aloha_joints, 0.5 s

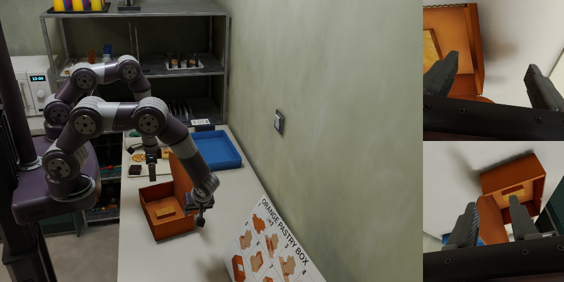R joints 23 35 42 76 39 47 -136, 436 -238 1002, 0 50 -86, -99 15 9, 44. L joints -5 42 29 103 5 6 -14, 389 158 935, -1 -1 -100, 24 97 -1, 94. Torso joints 865. Base. Camera 98 -1112 1803, 37 80 -48, 91 -41 2
[-0.086, 0.739, 0.502, 1.800, 0.095, 0.107, -0.252, 1.00, 0.406, 0.605, 0.732, 1.333, 0.682, 0.821, -2.367, 0.46, 0.865, 0.000, 0.000, 0.000]

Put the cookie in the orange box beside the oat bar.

[0.291, 0.769, 0.491, 1.756, 0.040, 0.137, -0.795, 1.00, 0.405, 0.605, 0.732, 1.333, 0.681, 0.821, -2.366, 0.46, 0.865, 0.000, 0.000, 0.000]
